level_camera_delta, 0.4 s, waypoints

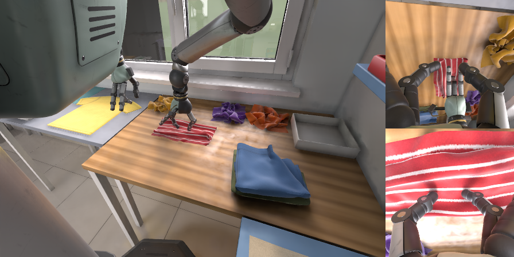R -68 464 673, -1 100 2, -94 -2 34, 39, tips 0 -29 144, 23 103 129, 0 28 147, -23 102 129. L -279 322 707, 13 99 7, 34 -11 93, 31, tips 0 25 145, 23 -102 129, 0 -23 147, -23 -103 129. Base. Camera 482, -3 58 82, 100 5 0

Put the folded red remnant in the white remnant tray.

R500504500500500500484t500516501i500500500m500492502r500500500 L500500501500500500499t500500500i500501500m500500500r500500500 B500500500
